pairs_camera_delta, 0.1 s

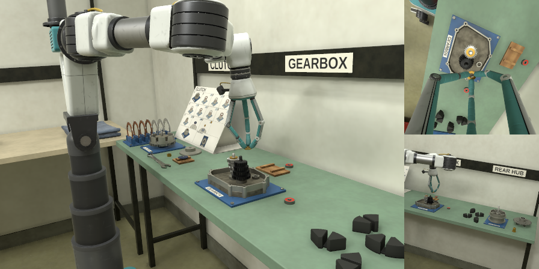R 141 31 1036, 13 96 24, 94 -20 28, 12, tips 0 -12 198, 11 7 199, -11 6 199. Base. Camera 416, -6 -97 -22

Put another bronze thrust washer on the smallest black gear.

position x=-23 y=+17 z=+4 rotation rx=-0.7 ry=-0.4 rz=+4.1 grip=-12 thumb thumb_x=+0 thumb_y=+5 thumb_z=-1 index index_x=-7 index_y=-5 index_z=-2 middle middle_x=+8 middle_y=-4 middle_z=-3 | base forward=+0 left=+0 turn_left=+0.0
